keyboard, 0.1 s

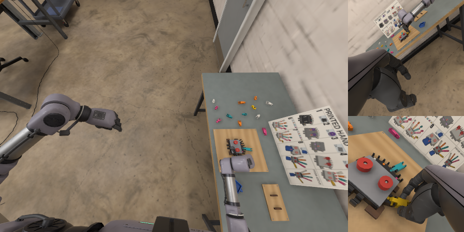R 429 815 39, -1 100 0, 99 1 16, 5, tips 15 32 124, 21 58 125, 5 45 63, -12 43 56, -28 41 50. L -288 544 165, 0 100 0, -100 0 3, 19, tips 15 -23 124, 23 -70 125, 5 -43 74, -11 -40 66, -27 -38 59. Base. Camera 843, 0 92 39, 100 0 0

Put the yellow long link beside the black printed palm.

R> x5 thumb -4 -15 4 index 1 12 5
